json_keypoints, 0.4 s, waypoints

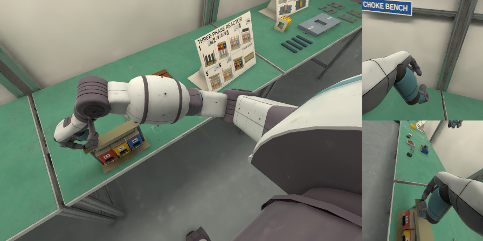R 540 78 934, 0 0 -100, 50 86 0, 0, tips 24 43 134, 27 70 136, 9 56 87. L 758 480 1144, 52 -52 -67, -84 -43 -32, 18, tips 24 -31 134, 25 -86 135, 8 -54 93. Base. Camera 128 -41 1500, 45 -32 -83, -58 -82 0
{"right": {"points": [540.1, 78.2, 1054.0, 534.8, 69.7, 934.0, 544.9, 87.0, 934.0], "thumb": [24.2, 42.7, 134.4], "index": [27.2, 70.1, 135.8], "middle": [8.9, 55.8, 86.7]}, "left": {"points": [695.2, 542.7, 1225.3, 741.9, 471.8, 1138.5, 773.9, 488.3, 1150.5], "thumb": [24.0, -31.4, 133.6], "index": [25.3, -85.5, 134.7], "middle": [8.4, -54.0, 92.8]}, "base": [0.0, 0.0, 0.000]}

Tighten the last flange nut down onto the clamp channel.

{"right": {"points": [539.6, 78.4, 1053.4, 533.3, 67.9, 933.4, 545.6, 89.1, 933.4], "thumb": [15.7, 41.1, 133.6], "index": [35.7, 72.7, 135.2], "middle": [9.0, 55.8, 86.0]}, "left": {"points": [695.1, 543.0, 1225.3, 741.5, 472.0, 1138.3, 774.0, 488.7, 1150.5], "thumb": [24.0, -30.7, 133.5], "index": [25.0, -85.6, 134.7], "middle": [8.4, -54.0, 92.9]}}
